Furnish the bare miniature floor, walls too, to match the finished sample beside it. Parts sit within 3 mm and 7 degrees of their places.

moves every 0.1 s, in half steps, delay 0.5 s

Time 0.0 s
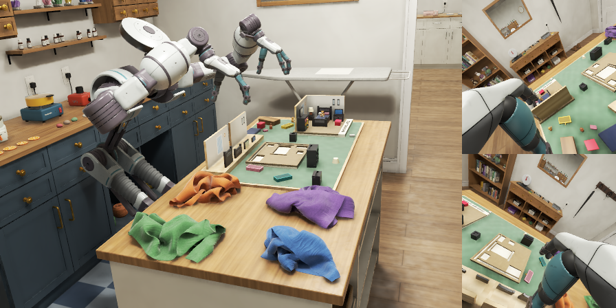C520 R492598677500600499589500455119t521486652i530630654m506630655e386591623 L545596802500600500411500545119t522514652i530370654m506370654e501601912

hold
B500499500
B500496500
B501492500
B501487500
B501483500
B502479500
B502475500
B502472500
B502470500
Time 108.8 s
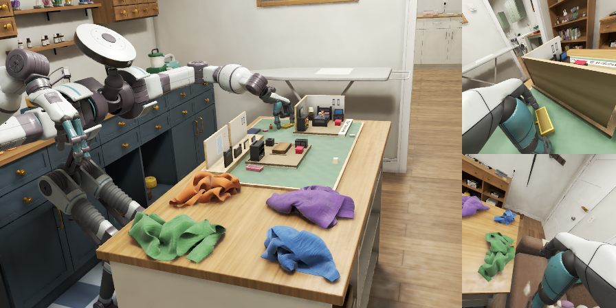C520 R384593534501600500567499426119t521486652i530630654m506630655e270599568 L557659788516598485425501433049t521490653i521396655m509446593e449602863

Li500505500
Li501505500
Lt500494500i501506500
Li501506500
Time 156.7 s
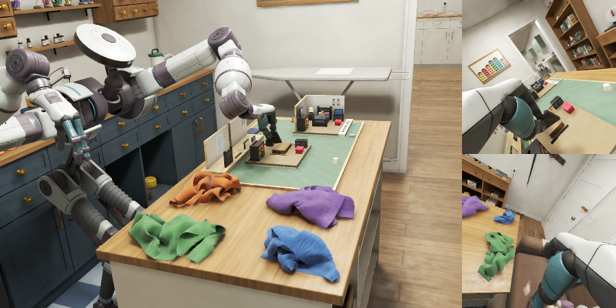C520 R384593534501600499567499426119t521486652i530630654m506630655e270599568 L530636677522591534446540426000t522454653i525432655m508444579e488553742

L501512502
L500506500
hold
hold
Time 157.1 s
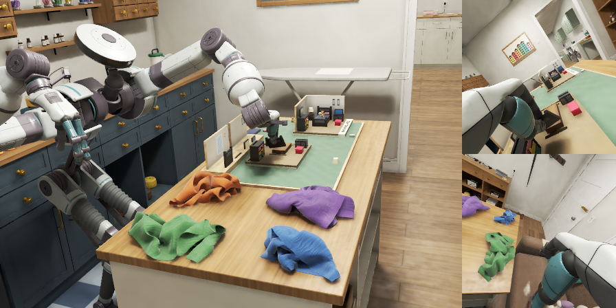C520 R385593534501600499567499426119t521486652i530630654m506630655e270599568 L533642677511590542476543413000t522454653i525432655m508444579e483554723

hold
hold
hold
hold
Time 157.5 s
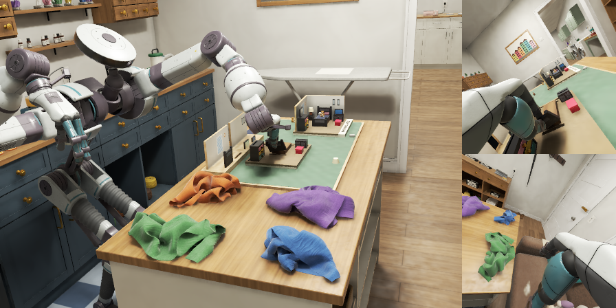C520 R385593534501600500567499426119t521486652i530630654m506630655e270599568 L533645676510590542478543413000t522454653i525432655m508444579e483556721

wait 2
L501500502500506504500
L504502503502512508500
L502508503501510506500
L501514502
L500516500
L500512500
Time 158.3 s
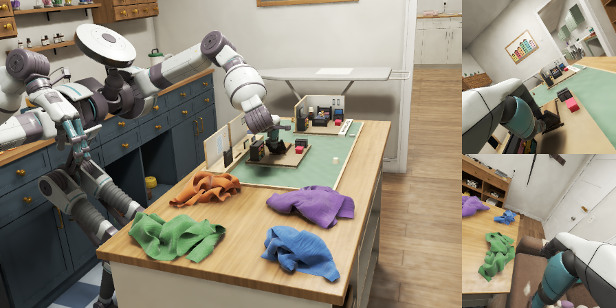C520 R385593534501600500567499426119t521486652i530630654m506630655e270599568 L533645676510590542478543413000t522454653i525432655m508444579e483556721

L500508500497500502500
L500502500491500505500
L503498510478500510500e523500565
L507496521465500515500e534502607
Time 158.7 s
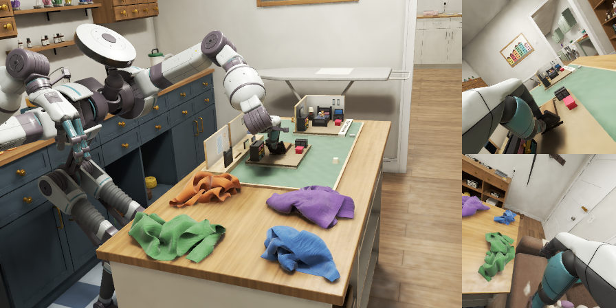C520 R385593534501600500567499426119t521486652i530630654m506630655e270599568 L533647677509590542471543414000t522454653i525432655m508444579e484556723

L512496530457500517500
L508496527460500518500t505478492
L503498519472500516500
L503500510486500512500
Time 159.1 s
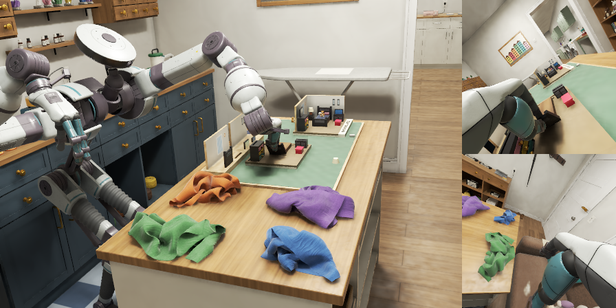C520 R385593534501600500567499426119t521486652i530630654m506630655e270599568 L534649677508591540471540413000t522454653i525432655m508444579e485557724

L505506502499498514500
L511508496506498519500
L512514493509500520500
L511512496507500517500
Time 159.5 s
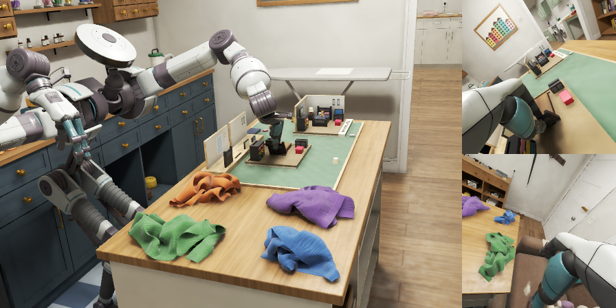C520 R385593534501600500567499426119t521486652i530630654m506630655e270599568 L535648681497599514467512406000t523454653i525432655m508444579e491557746

L505508497505500509500
L502502499
hold
hold
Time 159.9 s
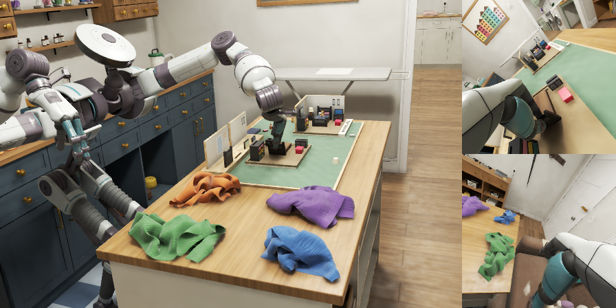C520 R384593534501600500567499426119t521486652i530630654m506630655e270599568 L535649681486598510467505406000t523454653i525432655m508444579e492560749

hold
hold
Lt503489496i502511496
Lt501500500i500501500
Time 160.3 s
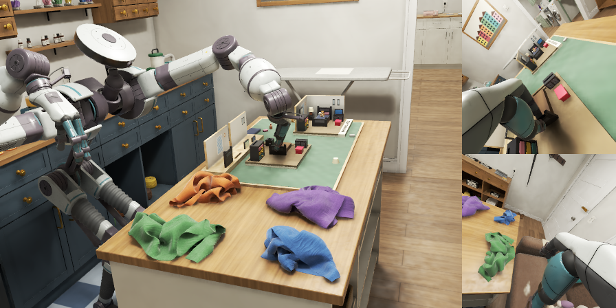C520 R385593534501600500567499426119t521486652i530630654m506630655e270599568 L537651681478597514467506406000t522454653i525432655m508444579e493564745

Lt500501500i500499500
hold
Lt500501500i500499500
L500500500
Lt500505500i499495500m500500501
Lt500509500i498490499m500499504
Lt500512500i498487499m500501508
Lt499512500i498487500m500504507
Lt500511500i499489500m500501507
Lt500511500i499489500m500500506
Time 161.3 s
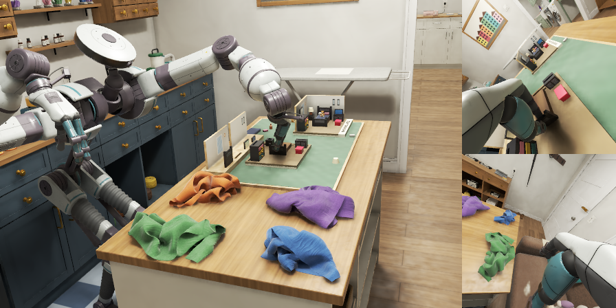C520 R385593534501600500567499426119t521486652i530630654m506630655e270599568 L537651681478597514467506406000t522456653i525429655m508444579e493564745

Lt500511500i499489500
Lt500509500i499491500
Lm500500502
Lt500503500
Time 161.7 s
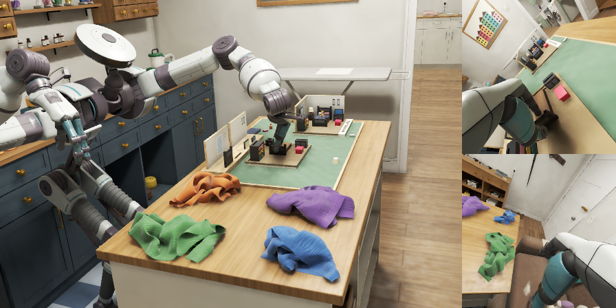C520 R385593534501600500567499426119t521486652i530630654m506630655e270599568 L537651681478597514467506406016t522468653i523417654m508446586e493564745

Li500499500
hold
hold
hold
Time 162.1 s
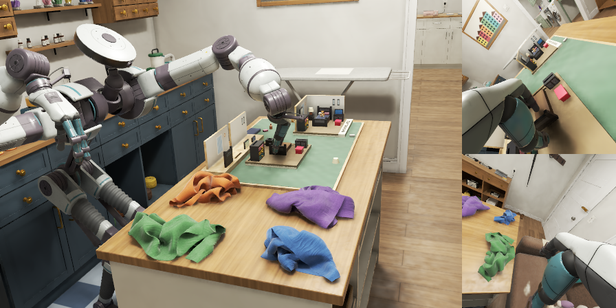C520 R385593534501600500567499426119t521486652i530630654m506630655e270599568 L537651681478597514467506406035t521480653i522403654m508446592e493564745

hold
L500498500
L500488500e496488500
L500470500e492478502
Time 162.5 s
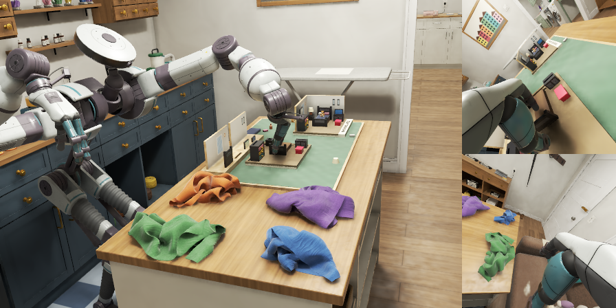C520 R385593534501600500567499426119t521486652i530630654m506630655e270599568 L537651681478597514467506406039t522483653i521401654m508446593e493563745

L497454502e490472508
L492446507499500498500e491470517
L478450519497502495500e490462535
L458460535496504493500e488456561
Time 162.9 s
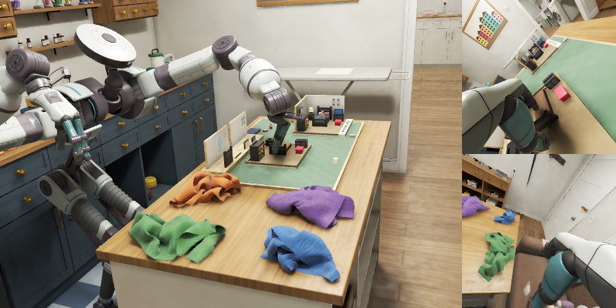C520 R385593534501600500567499426119t521486652i530630654m506630655e270599568 L537650681478597514467506406039t521483653i521401654m508446593e493563745

L433476556493504488500e488454589
L414490571490506483500e484456612
L406502578489506481500e482464615
L407508575489506483500e483480610
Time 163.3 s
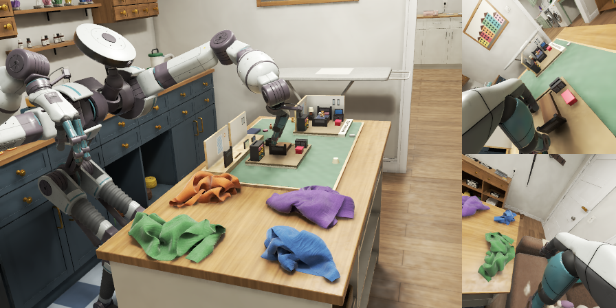C520 R385593534501600500567499426119t521486652i530630654m506630655e270599568 L535640682480597513466505406039t521483653i521401654m508446593e491556749

L421516564490504487500e496514596
L442528548494502490500e505530571
L466532530497502495500e507528537
L483522511
